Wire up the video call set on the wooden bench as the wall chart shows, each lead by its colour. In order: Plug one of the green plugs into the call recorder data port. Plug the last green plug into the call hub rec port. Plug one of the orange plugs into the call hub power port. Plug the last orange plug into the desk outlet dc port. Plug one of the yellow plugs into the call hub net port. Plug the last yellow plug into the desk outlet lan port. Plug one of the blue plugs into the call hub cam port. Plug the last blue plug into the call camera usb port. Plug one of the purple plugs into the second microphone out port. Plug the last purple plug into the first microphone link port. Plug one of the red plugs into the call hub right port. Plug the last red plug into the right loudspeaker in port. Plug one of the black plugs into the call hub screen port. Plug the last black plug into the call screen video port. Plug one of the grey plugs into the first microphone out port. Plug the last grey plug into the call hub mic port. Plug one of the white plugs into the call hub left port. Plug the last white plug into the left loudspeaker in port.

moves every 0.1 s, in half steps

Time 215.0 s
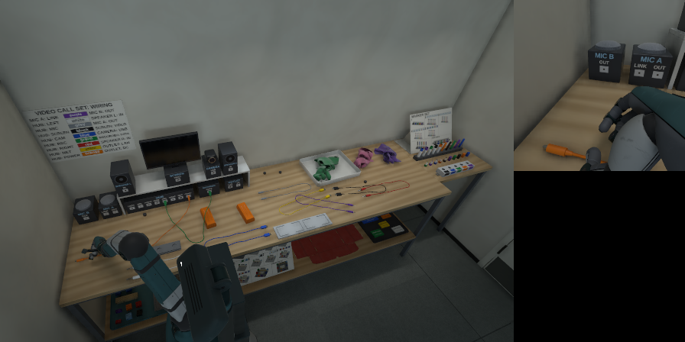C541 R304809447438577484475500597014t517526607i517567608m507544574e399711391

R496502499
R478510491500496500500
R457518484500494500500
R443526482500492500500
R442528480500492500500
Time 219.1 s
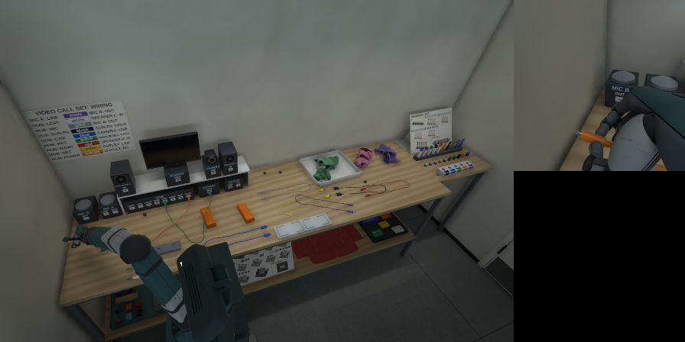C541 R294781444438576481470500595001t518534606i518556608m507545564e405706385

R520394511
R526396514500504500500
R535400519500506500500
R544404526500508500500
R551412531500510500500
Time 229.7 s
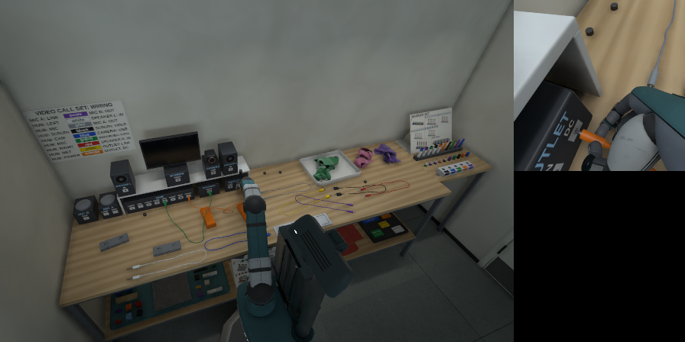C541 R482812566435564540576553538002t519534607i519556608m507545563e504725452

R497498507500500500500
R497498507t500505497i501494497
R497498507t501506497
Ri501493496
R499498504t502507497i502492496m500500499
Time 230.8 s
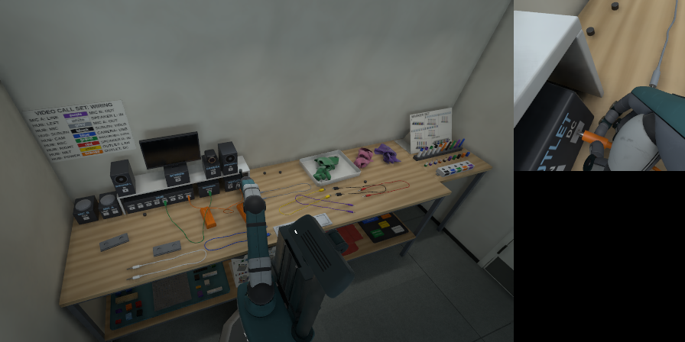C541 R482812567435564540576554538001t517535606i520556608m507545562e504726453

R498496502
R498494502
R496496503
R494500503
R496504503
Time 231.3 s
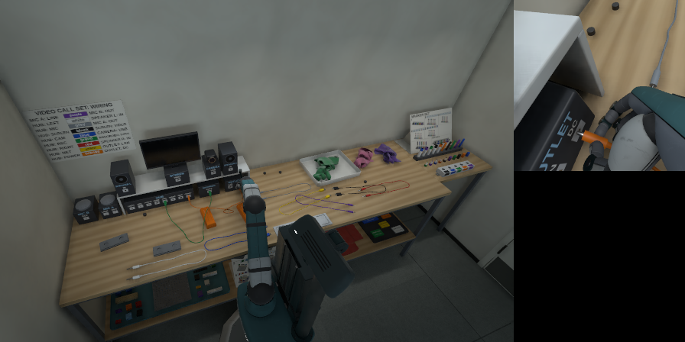C541 R482812566434564540575554538001t517535606i520556608m507545562e504725453

R501504504
R503500506
R505496505
R503494504
R498494502
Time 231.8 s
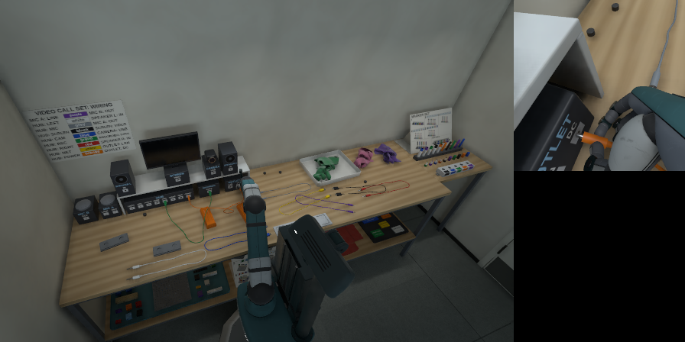C541 R482812567435564540576553538001t516534606i520555608m507545562e504726453

R496496503t504509496
R497500505
R497502507
hold
R497498507
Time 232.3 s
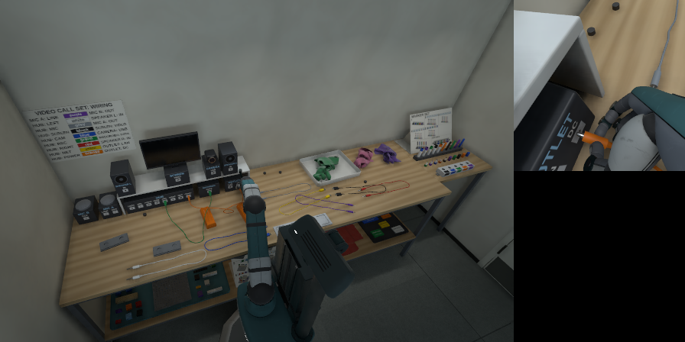C541 R482812567434564540576553538001t517534606i520555608m507545562e504726453

hold
hold
R500498500
R503498493
R504498489
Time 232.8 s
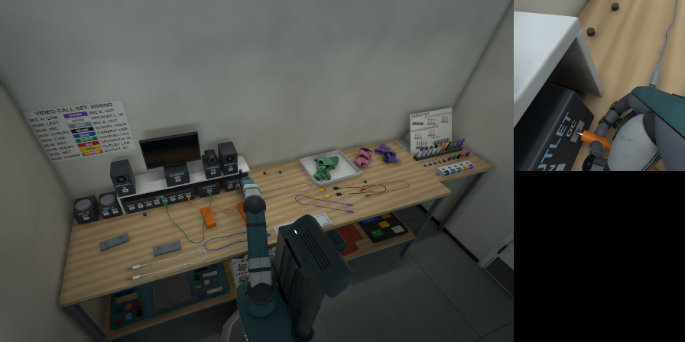C541 R482812566434564541576553538001t518534606i520555608m507545562e504725453

R506500487t503508496i500493496
Rt502505498i500495498
R501500496t501504498i500496498
hold
Rm500500501
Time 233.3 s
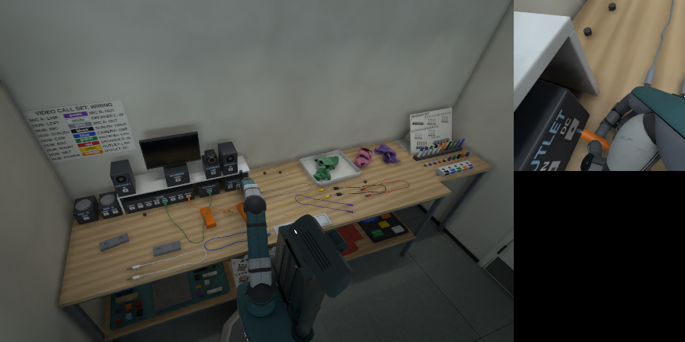C541 R483812564435564540576553538001t520534606i519556608m507545562e505724451

hold
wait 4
R500498500498498498500t500505498
R502498500495496497500
R502498500493496495500m500500499
R502498500491494495500
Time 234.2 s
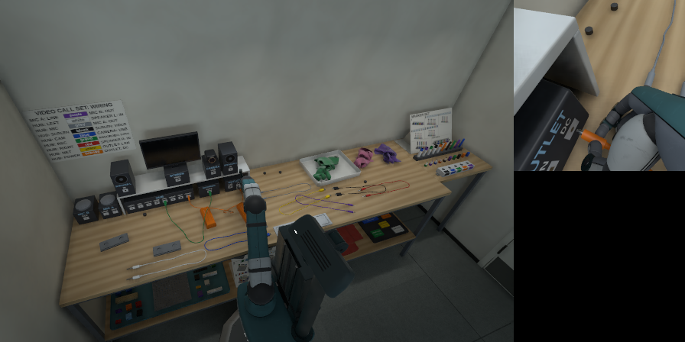C541 R483811564435567536576553538001t519534606i519556608m507545563e505724452

R500498502
R499498504498498498500
R497498507
R497500507
R497500509
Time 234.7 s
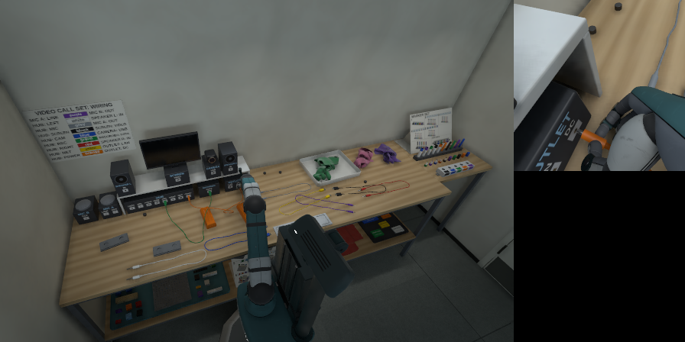C541 R483811566435568534576553538001t519534606i519556608m507545562e504726453

R497500507
R499500504
R497500505
R497500507t500505498i501494497
Rt500506497i501493496
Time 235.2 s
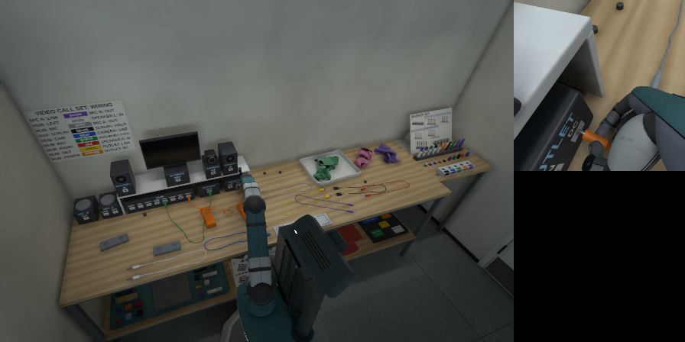C541 R482812566435568534576553538001t518534606i519556608m507545562e504727454

R497498507t501507497i502492496
R497498505t502508496i502491495
Rt502509496i502490495
Ri501490494
Rt502509496
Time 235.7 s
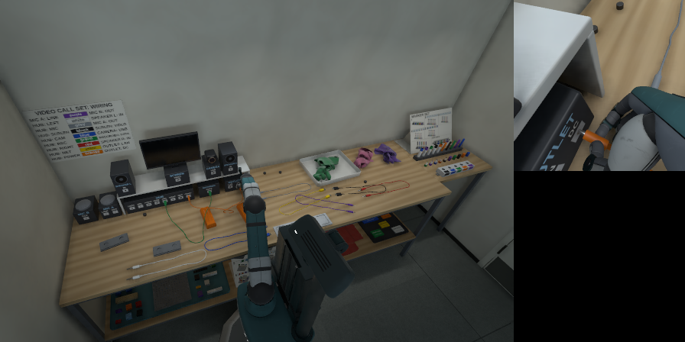C541 R482812567435568534576553538000t517535606i519555608m507545562e504727454

hold
R500496502
R502496502
R500494502
hold
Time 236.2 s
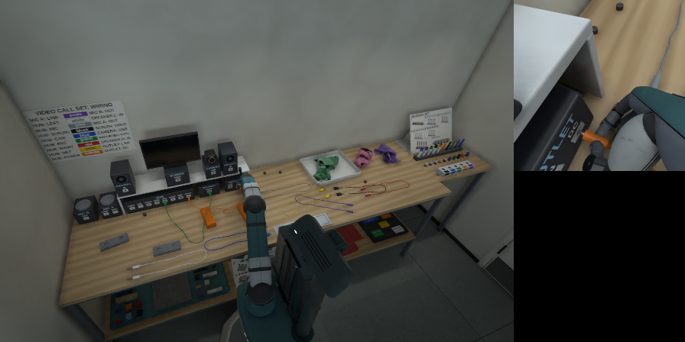C541 R482811566435568534576553538001t518535606i519555608m507545562e504727454

R496498501
R496502501
R500504502
R503504504
R505498503
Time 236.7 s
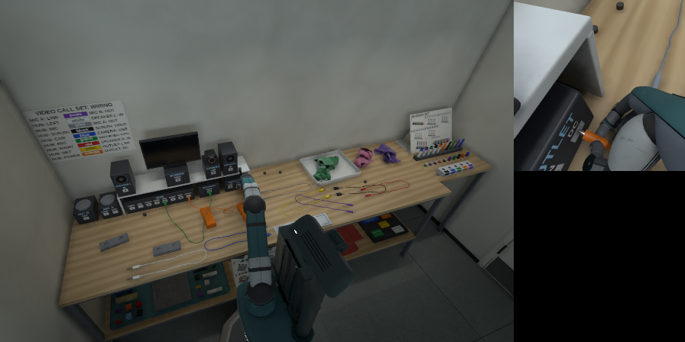C541 R482812567435568534576553538001t518535606i519555608m507545562e504727454

R503494504
R500494502
R498496502
R496500503
R497500505
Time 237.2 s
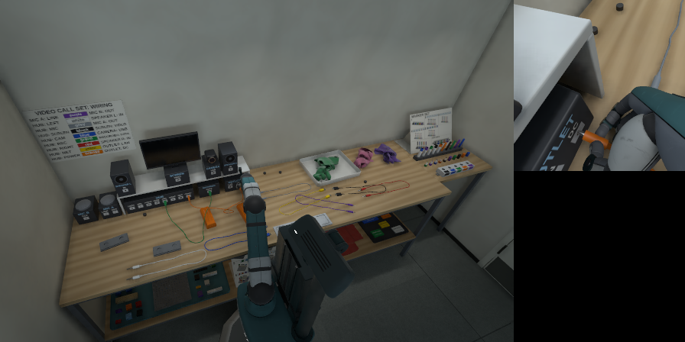C541 R482811567435568534576553538001t517535606i519555608m507545562e504727454

R497500507
hold
hold
R500498500
R501498494
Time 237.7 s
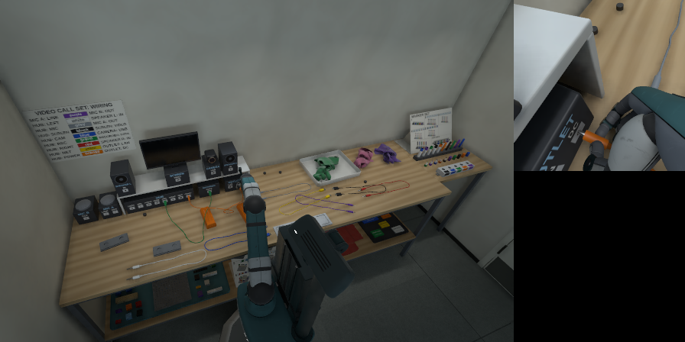C541 R482811567435568534576553538001t518535606i519555608m507545562e504727454

R504498489
R504500487t502507497i502492496
R502500490t501504499i501495498
R501500496t501503499i500496498
hold
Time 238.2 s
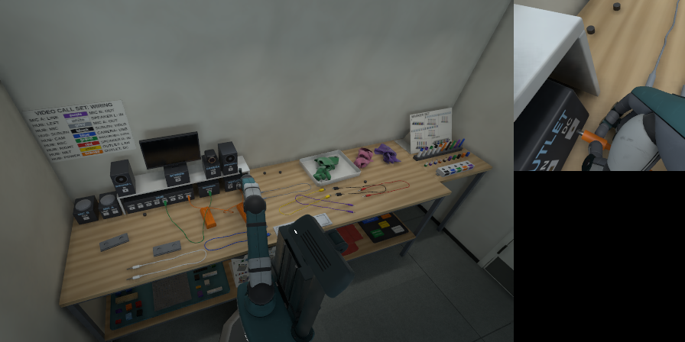C541 R483811564435568534576553538001t518534606i519556608m507545562e505725453

Rm500500501
hold
R500500500498500500500
R498502500496504503500t500504498i501495497
R496504501494508503500
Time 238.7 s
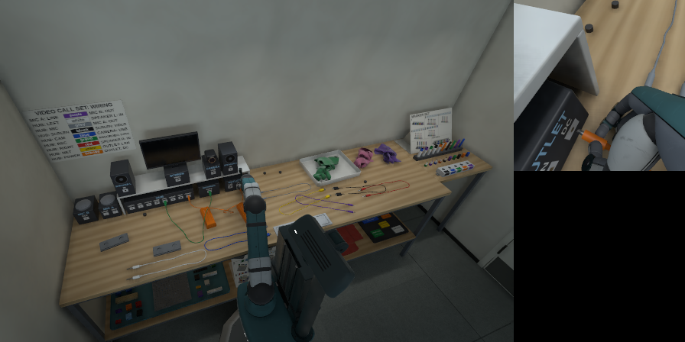C541 R483811564435568534576554537001t519534606i519556608m507545563e505725453

R496506501492508503500
R498506500492508503500m500500499
R498504502
R497500507498502500500
R497500507
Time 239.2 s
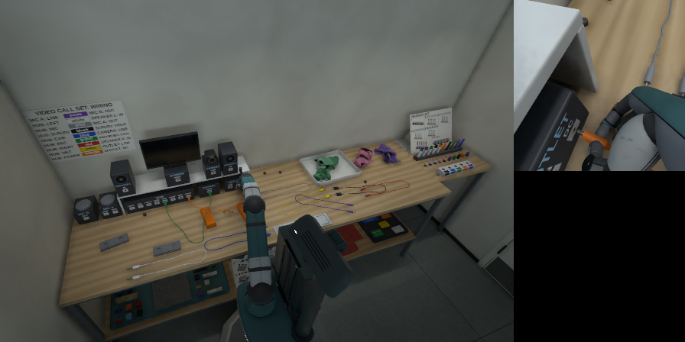C541 R482812565435569534576557530001t518534606i519556608m507545562e504727455

R497500507
R497500507
R497500507
R499498506
R499496506
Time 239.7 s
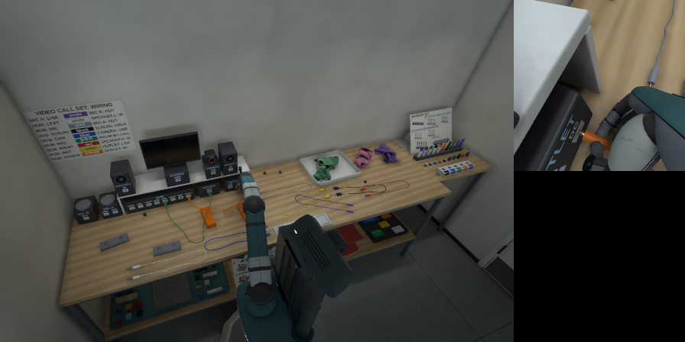C541 R482812567435569533576557530001t517534606i519556608m507545562e504729456

R499496506t501505498i501494497
Rt502506497i502493496
Rt502507497i502492496
Rt502508497i501491495
Rt502509496i501490494
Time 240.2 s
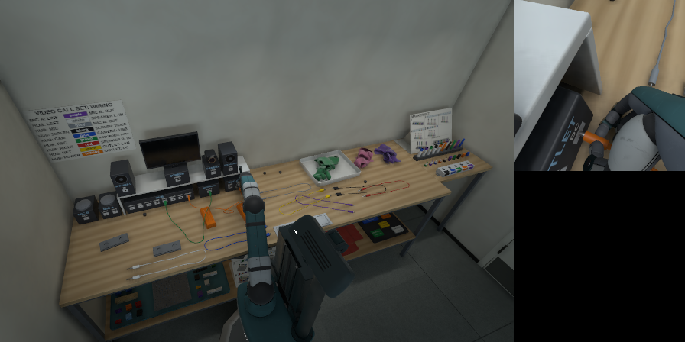C541 R482812567435569534576557530001t517535606i519555608m507545562e504729456

hold
R499498504t503512495i503488493
R499496506t503515492i503485490
R498494510t503516492
R496494513i503484490
